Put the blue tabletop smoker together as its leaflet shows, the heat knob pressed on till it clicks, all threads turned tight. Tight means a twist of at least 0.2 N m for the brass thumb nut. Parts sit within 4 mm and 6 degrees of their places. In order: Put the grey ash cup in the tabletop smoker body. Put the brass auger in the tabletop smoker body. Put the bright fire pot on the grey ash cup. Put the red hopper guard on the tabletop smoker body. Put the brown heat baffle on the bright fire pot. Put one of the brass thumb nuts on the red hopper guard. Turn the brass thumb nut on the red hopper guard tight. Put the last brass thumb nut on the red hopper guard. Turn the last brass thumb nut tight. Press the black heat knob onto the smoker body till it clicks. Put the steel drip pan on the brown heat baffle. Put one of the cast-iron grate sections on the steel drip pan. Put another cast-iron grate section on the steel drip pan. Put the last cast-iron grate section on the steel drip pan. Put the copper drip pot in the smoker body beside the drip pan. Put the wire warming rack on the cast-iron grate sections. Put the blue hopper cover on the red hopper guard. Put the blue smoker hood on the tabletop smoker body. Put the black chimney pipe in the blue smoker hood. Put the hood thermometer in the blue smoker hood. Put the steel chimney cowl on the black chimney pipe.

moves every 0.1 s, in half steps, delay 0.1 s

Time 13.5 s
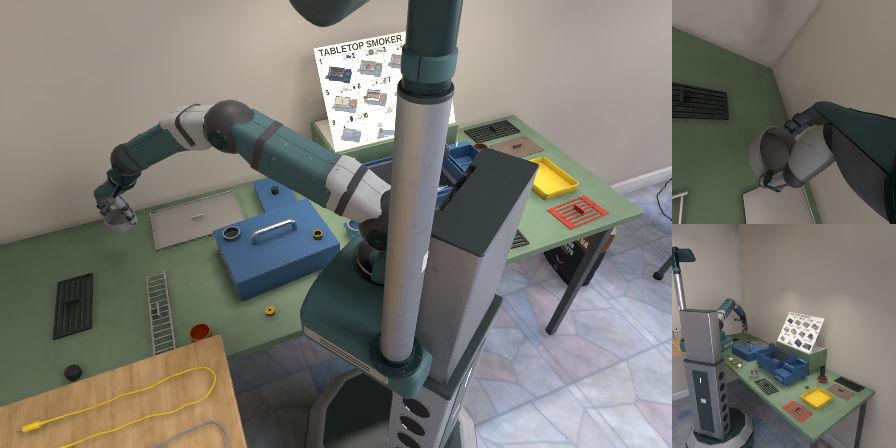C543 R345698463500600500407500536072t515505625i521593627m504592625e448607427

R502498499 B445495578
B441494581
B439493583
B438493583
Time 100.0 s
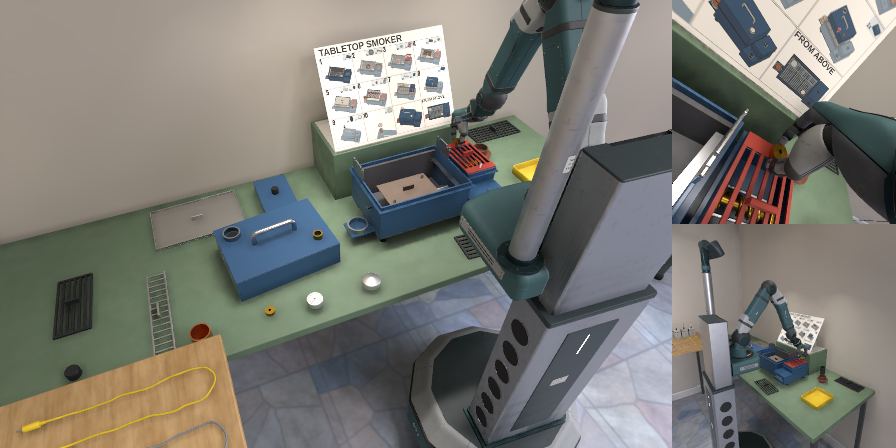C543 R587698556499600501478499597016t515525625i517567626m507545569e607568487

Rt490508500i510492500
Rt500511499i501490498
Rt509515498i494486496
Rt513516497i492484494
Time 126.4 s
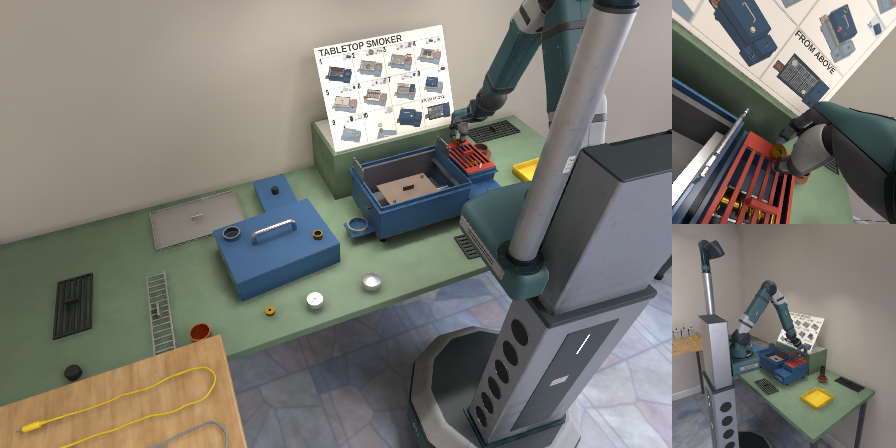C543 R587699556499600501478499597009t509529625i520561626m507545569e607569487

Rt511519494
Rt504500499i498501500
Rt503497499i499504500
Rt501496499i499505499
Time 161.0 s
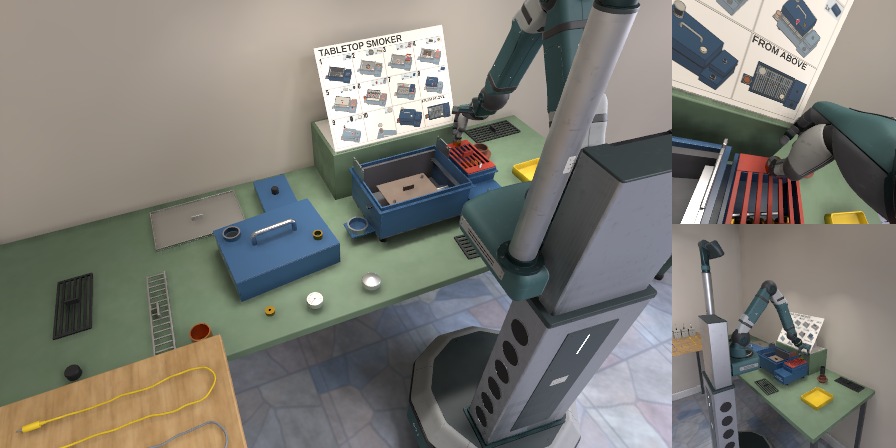C543 R586696559481598504503497600018t515524623i514571625m507543575e608569487

Rt489471498i500510500
Rt505510501
Rt511523502i501504500
Rt510524502i501502500
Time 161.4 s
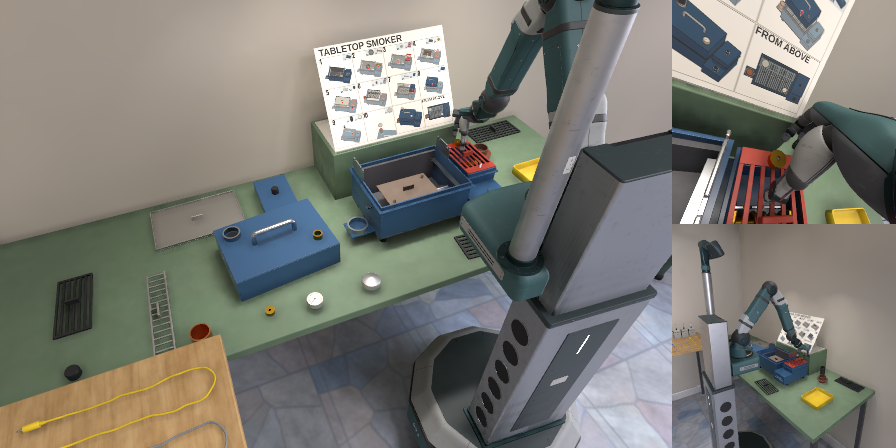C543 R587698558481598502503498600048t504497623i514577625m507543575e608569488

Rt506514500i502500499
Ri502499498
Rt502504499i502499498
hold
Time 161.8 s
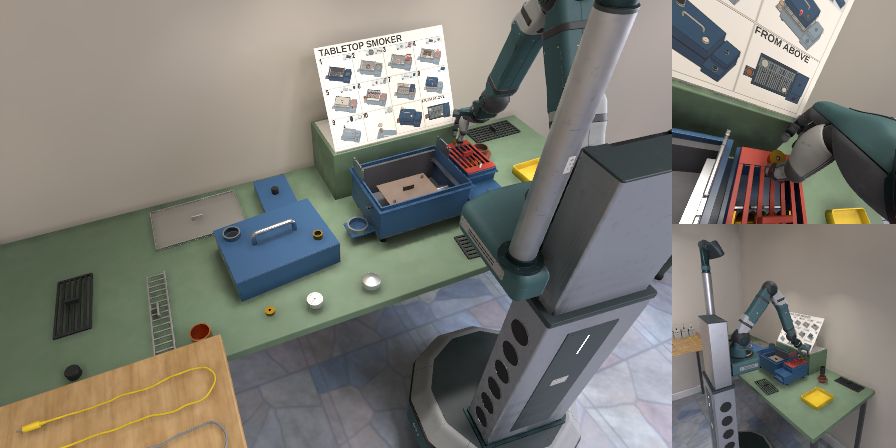C543 R587698558481598503503498600023t514519625i516572623m506543575e608569488

Rt501505499i501501500
Ri501501501
Rt501505500
Rt502506500i501501502
Ri501500501
Rt502507499i500500501
hold
Rt502507499
Rt502508499i499500501
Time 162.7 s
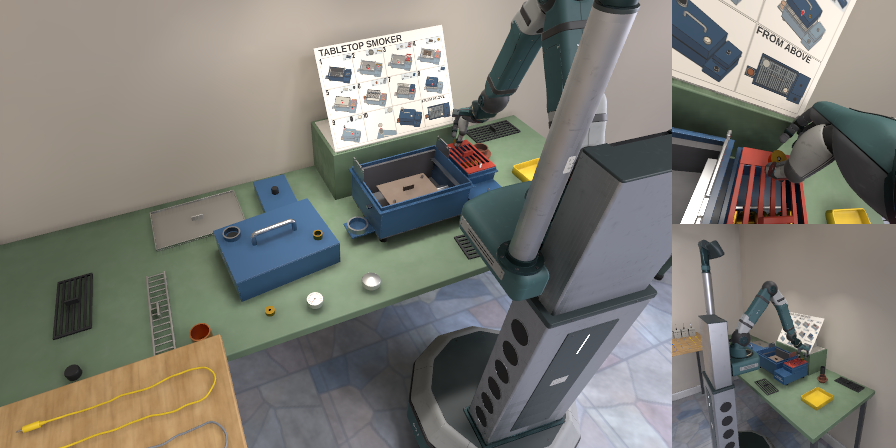C543 R587698558482598502502498600022t515520625i516572626m506543575e608569489

hold
Ri499499500
Rt502509499
R501500502499498498500
R502500493497490490500
R506502484498480484500
R504500484499474482500t501506498
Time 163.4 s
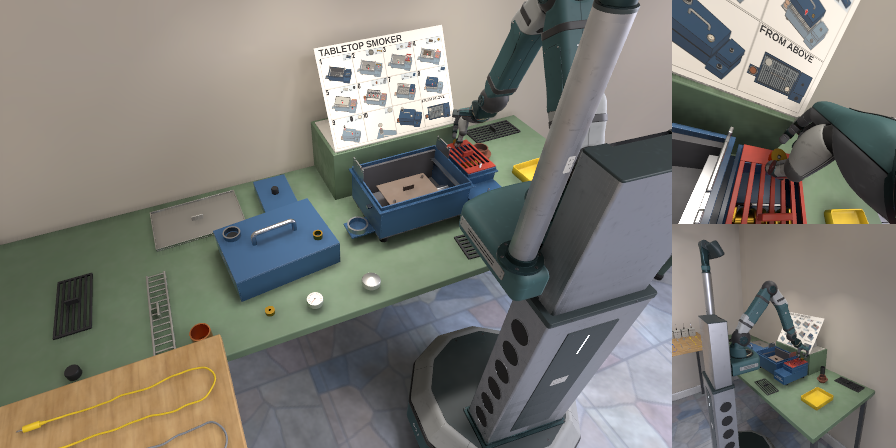C543 R587698557484599500499499600019t516524625i515571625m506543574e608569488

R501500489501472481500t500503499
R497500497503472481500t499496500
R496500499503472481500t499494501
R496500499504472483500t499494501
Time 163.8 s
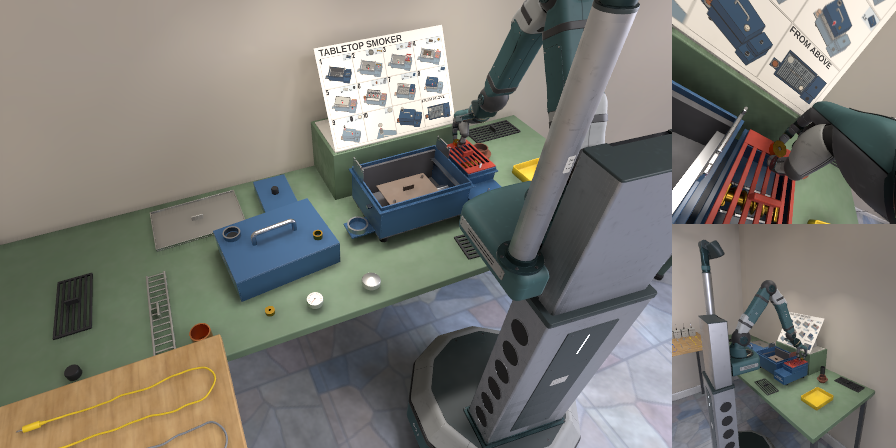C543 R588699554499600500479500598013t517529623i515571625m506543575e607568487

R498500499506474482500t499496501
R498500499506474482500
R495500497506474484500
R495500497509476485500
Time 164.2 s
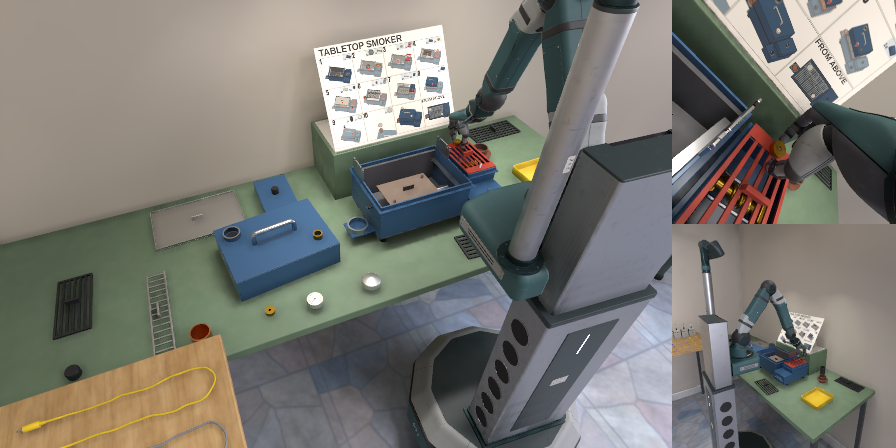C543 R588699554512599505460500592020t516522624i515571625m506543575e607568487

R498500499507480488500
R499500498506484490500
R498500499504488493500
hold
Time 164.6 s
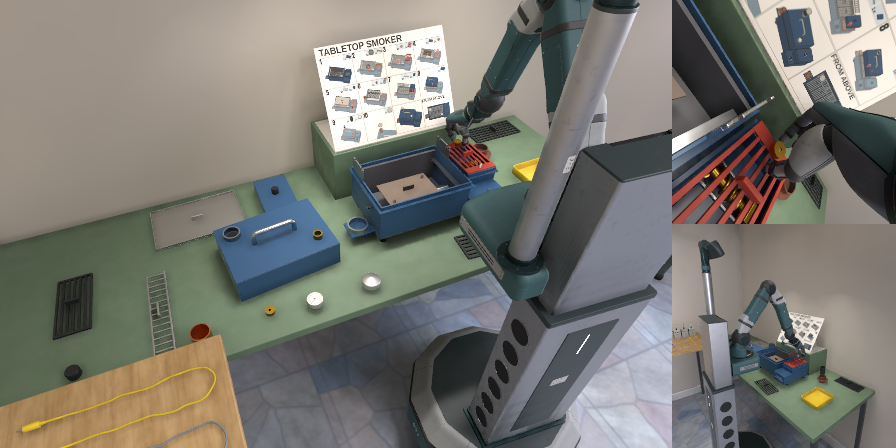C543 R588699554520597513446500584020t515522625i515571625m506543575e606568486

hold
R500500500500500500500
hold
Rt500506500i500496500
R499502504
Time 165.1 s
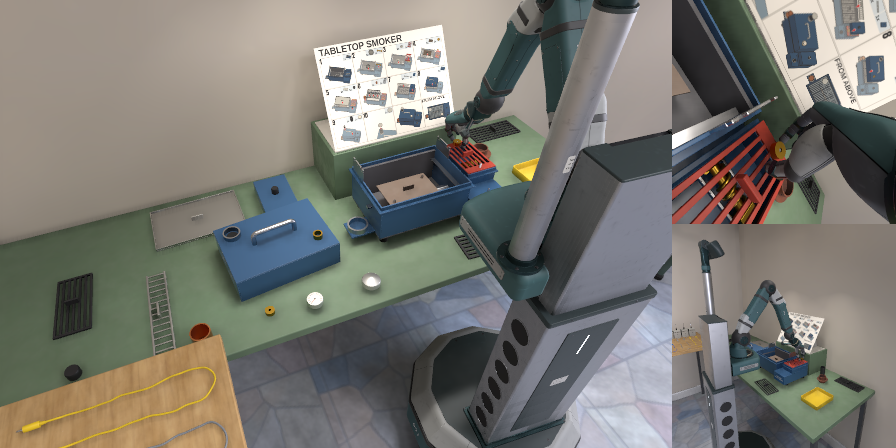C543 R587699554522597514444500583020t515522625i515571625m506543574e606568486

R500504506t500506500i500496500
R499502504t500505500i500496500
Rt500505500i500496500
R500500500t499500500i500496500
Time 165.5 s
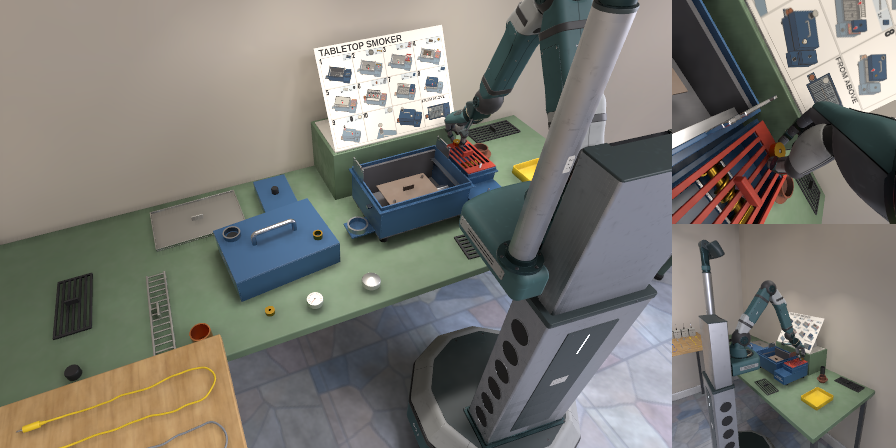C543 R587699555522597514444500583011t516529625i516566625m506543574e606569487

Rt500502500i500499500
R501500502496510507500t501515495i502487496m500500498
R503500503493520512500t503529489i504474490m500500497
R503498503492524517500t505537482i506466483m500500497
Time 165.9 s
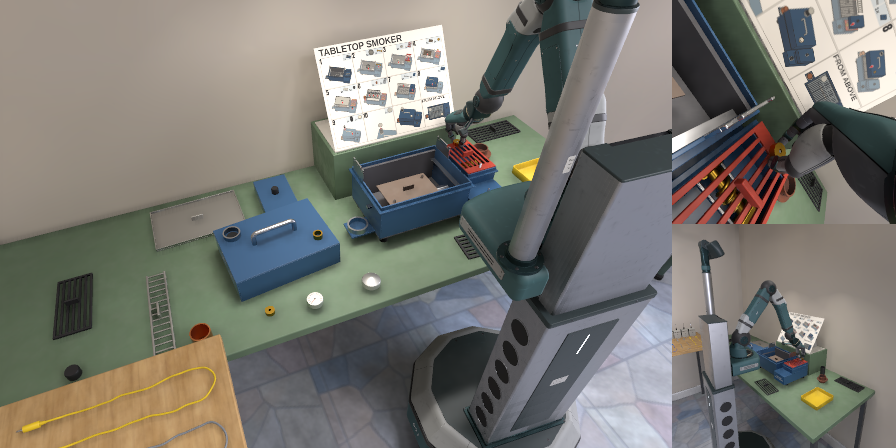C543 R587699555518598510450500587008t515530624i516564625m507544573e606569487

R503498503492526517500t505536483m500500497
R505498503492526517500t506536483m500500497
R505498503494526516500t508536483i506467484m500500497
R505498503494528518500m500500497
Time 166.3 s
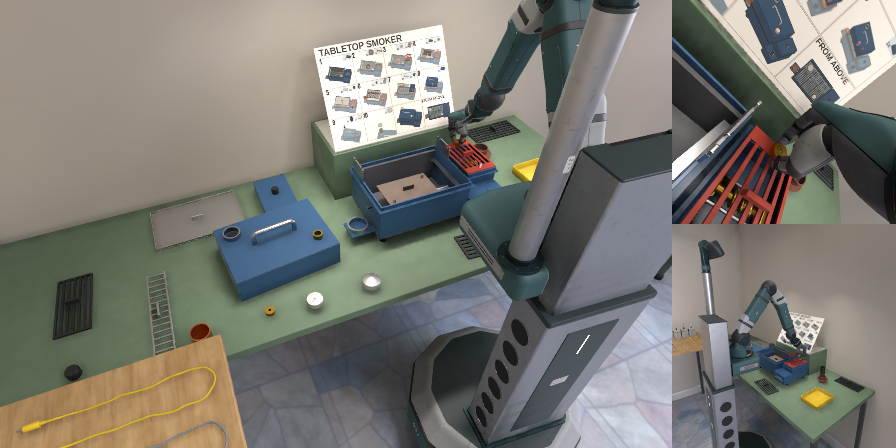C543 R587699555507600502468500595007t511531624i516563625m507544569e607569487

R507498502496526517500
R507498502497520513500t512537483m500500497
R507498502498516509500
R507498502498512509500t515537483m500500497
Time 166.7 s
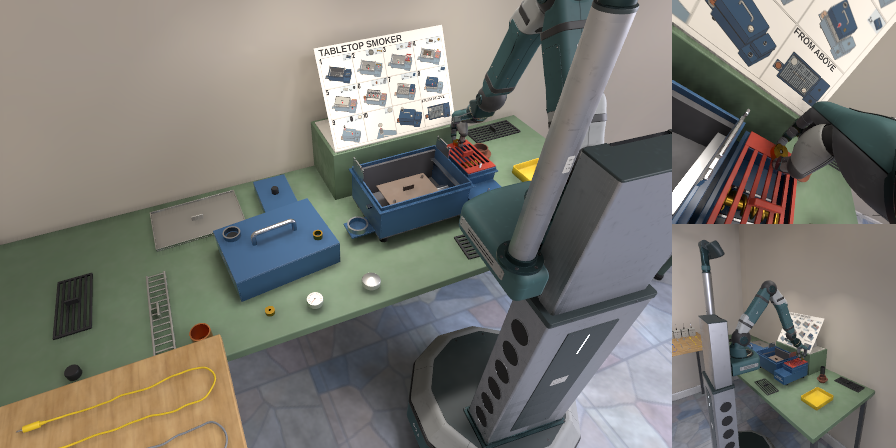C543 R587699555496600499483500598007t508531624i516562625m507544566e607569488

R507500502498512507500
R507500502500512506500
R506498500500512506500t517537482i505468484m500501498
R508498500500512506500
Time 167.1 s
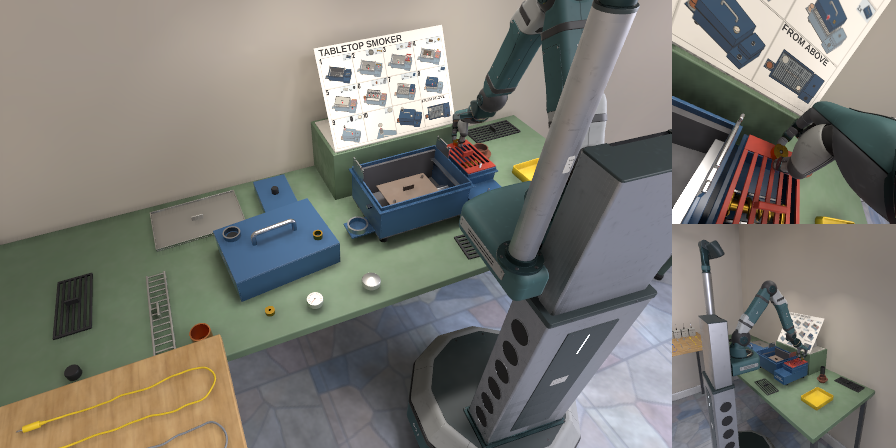C543 R587699555491600499489500599007t507531624i517562625m507544564e607569488

R509500502500512508500
R509500502500512508500t519537482
R508500500500510506500
R506500500499508504500t520537482
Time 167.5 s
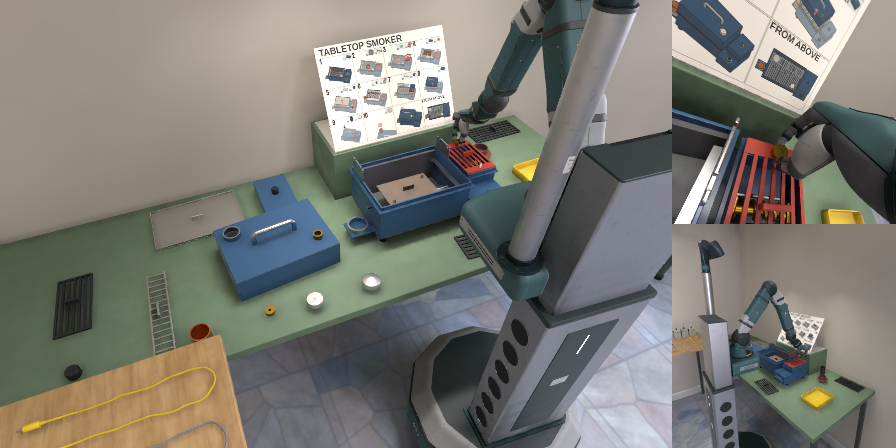C543 R587699555486599499497500600007t507532623i518562625m507545563e608569488

hold
Rt521537482
Rt522537481
Rt515529489i502474489
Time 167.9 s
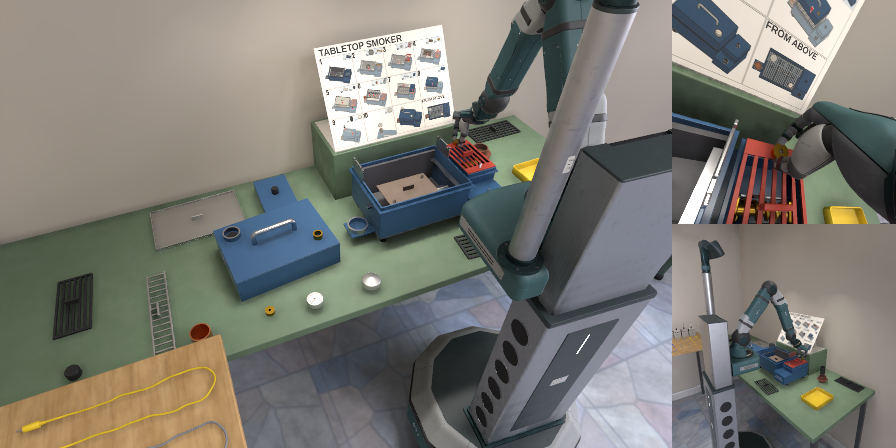C543 R587699555485599499499501600007t507532623i518563625m507545563e608569488

Rt506510498i500491498
Rt499499500i499501500
Rt499496500i498503500
R504500501t500495500i499505500
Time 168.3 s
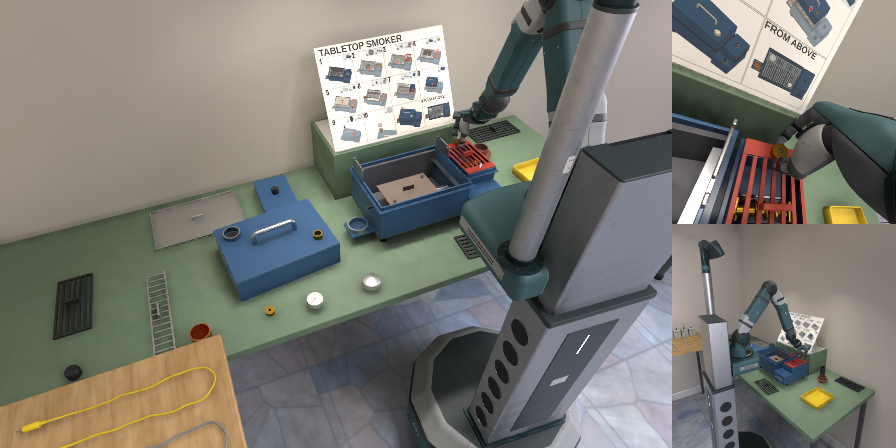C543 R587699555485599499499500600009t506530624i518564626m507545563e608569488

Rt505490500i498509500m500499505
Rt507492501i498509500m500498507
Rt507496501i498503500m500498508
Rm500500506
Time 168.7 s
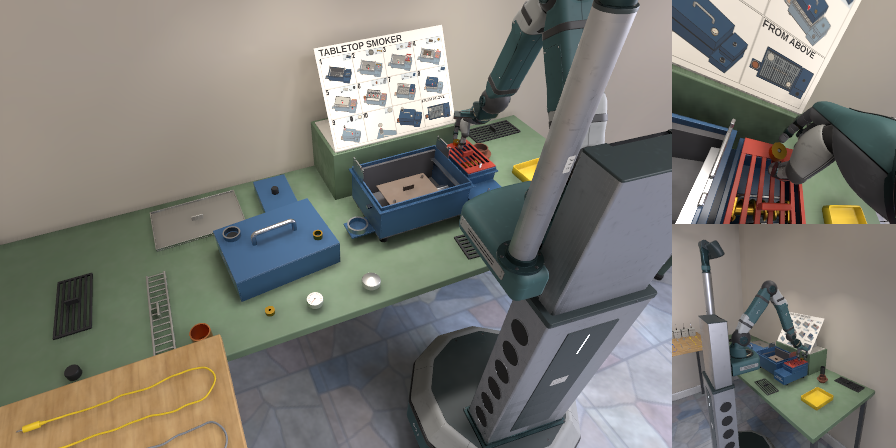C543 R588699555484599499500501600022t512521624i516574626m507543568e608569488

Rm500501505
Rt501501500
hold
hold
R500476500
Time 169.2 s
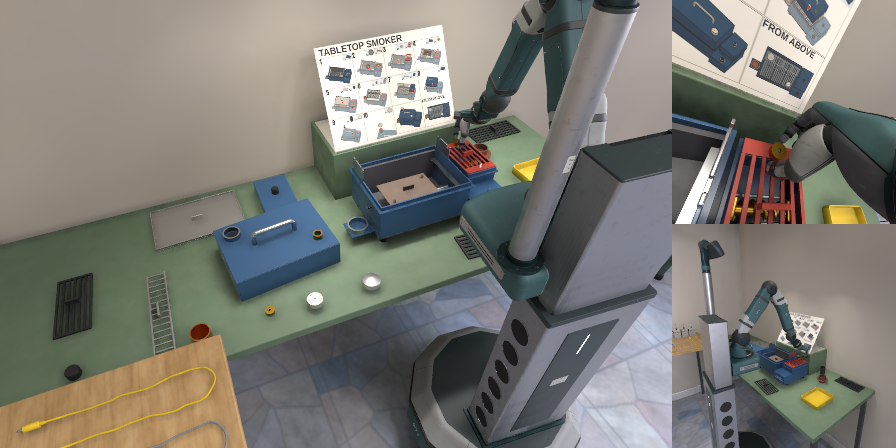C543 R588699555484599499500501600021t514522625i516572626m507544574e608569488

R500452500
R500440500
R500446500
R500468500
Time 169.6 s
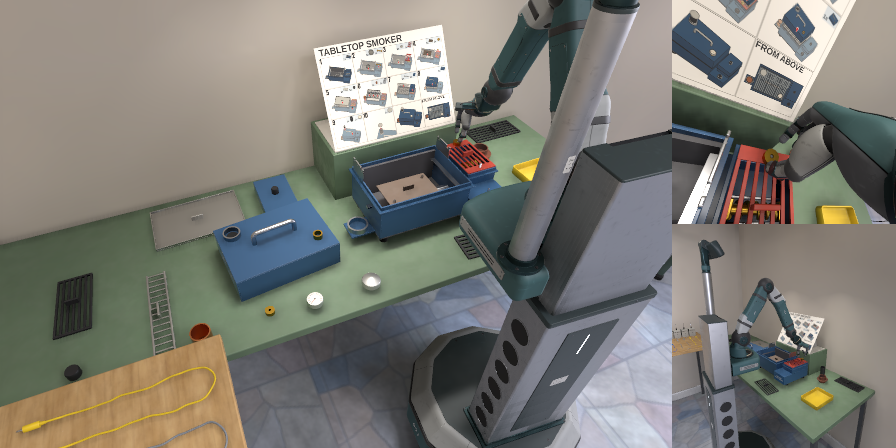C543 R588691555484599500500500600021t514522625i516572626m507544574e609565481

R500488500
hold
hold
R490480492500496500500t501497500i500502500
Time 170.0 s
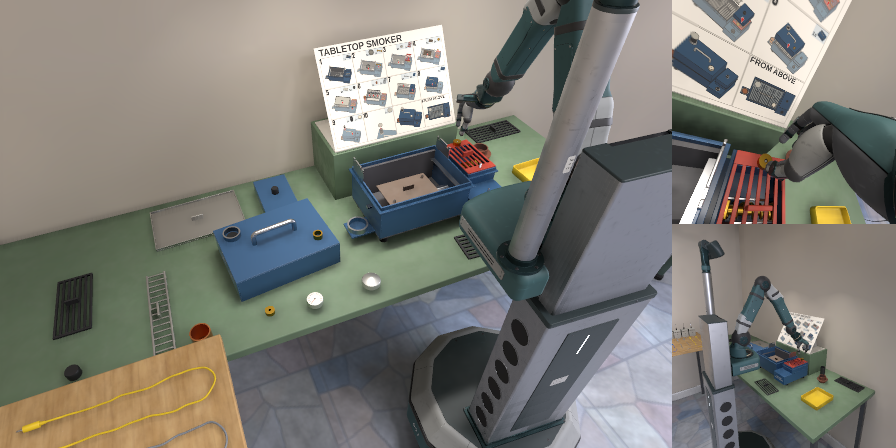C543 R588686555484599499500501600021t514522625i516572626m507544574e610563477

R478460479502492499500
R458466457501486498500i499502500
R439486439499478498500t500499500
R424504431499474498500
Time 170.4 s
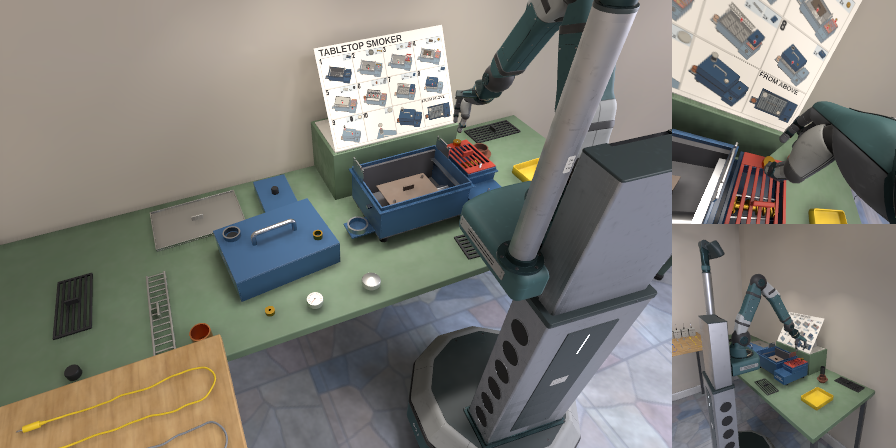C543 R582681549486599499491500600024t515519625i515574626m507544574e610559468

R419512426499472498500
R418516422499470498500
R417518420499468498500
R415518421500468500500
